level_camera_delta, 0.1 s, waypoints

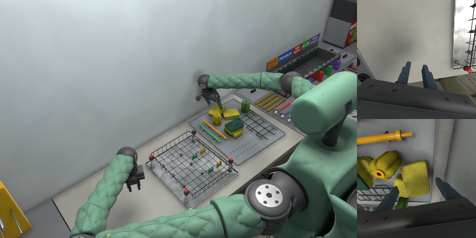R 153 1282 1588, 31 95 7, -66 16 74, 96. L -275 1174 885, -1 100 0, 97 1 24, 30. Base. Camera 2171, -4 66 75, 100 6 0

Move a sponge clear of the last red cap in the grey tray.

R513530504500500500500 L500500500 B500500500
